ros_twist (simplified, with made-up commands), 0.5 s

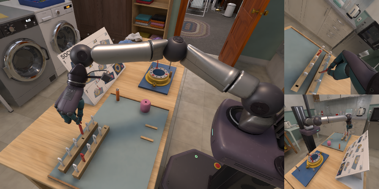R 624 286 152, 0 0 -100, -10 99 0, 0, tips 14 37 125, 17 50 125, 6 43 69, -10 40 62, -21 39 55. Base. Camera 286 516 624, 28 -69 -67, -90 -43 7

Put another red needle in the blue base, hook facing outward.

twist: {linear: {x: -0.028, y: -0.163, z: 0.179}, angular: {x: 0.03, y: 0.00, z: -0.79}}
gripper: {position: 0.000}
thumb: {thumb_x: 0.000, thumb_y: 0.000, thumb_z: 0.000}
index: {index_x: 0.000, index_y: 0.000, index_z: 0.000}
middle: {middle_x: 0.000, middle_y: 0.000, middle_z: -0.006}
ring: {ring_x: 0.000, ring_y: 0.001, ring_z: -0.008}
little: {little_x: -0.001, little_y: 0.000, little_z: -0.003}
cmd_vel: {linear: {x: 0.000, y: 0.000}, angular: {z: 0.000}}
